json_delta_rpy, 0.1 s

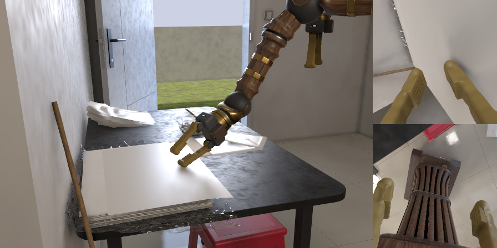R 361 50 261, 0 0 -100, 0 -100 0, 100. L 583 462 62, 39 78 -49, -21 -44 -87, 26. Camera 176 1110 345, 50 -83 -26, -86 -51 -2

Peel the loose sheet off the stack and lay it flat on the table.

{"left": {"position": {"x": -17.8, "y": -11.0, "z": 1.9}}}
